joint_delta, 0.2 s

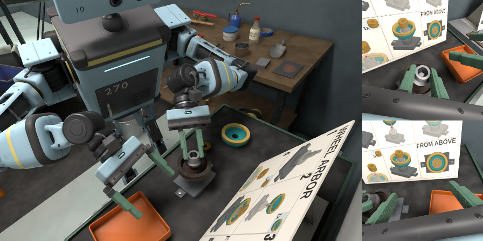R joints 108 47 -74 112 -127 60 45, 617 -148 124, 74 34 -57, 42 -91 1, 110. L joints 98 21 -65 111 37 -81 -128, 574 -11 112, 73 -36 -58, -45 -89 -1, 29. Torso joints 424. Camera 904 -225 586, -65 37 -67, 54 84 -6

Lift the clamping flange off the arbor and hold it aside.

L527503520496533482491488
